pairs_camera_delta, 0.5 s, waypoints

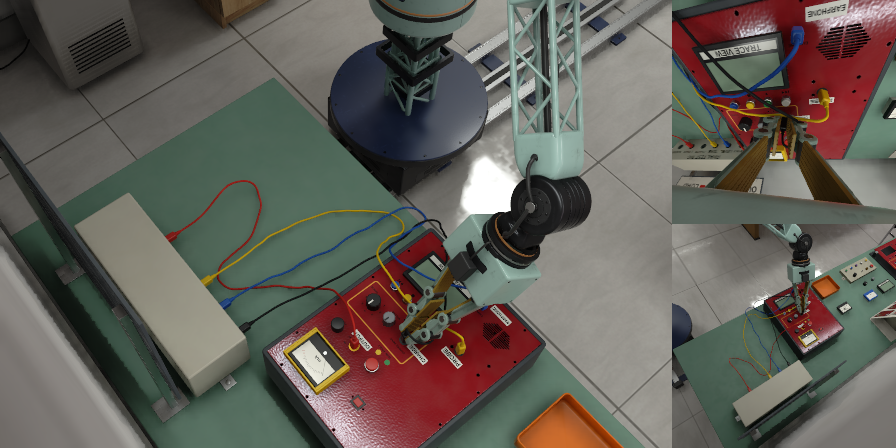R 135 174 1313, -49 60 63, 39 80 -46, 12. Base. Camera 1356, 1 -50 -87

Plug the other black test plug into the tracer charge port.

position x=+1 y=+0 z=+0 rotation rx=+0.2 ry=-0.1 rz=+0.1 grip=+15 | base forward=+0 left=+0 turn_left=+0.0
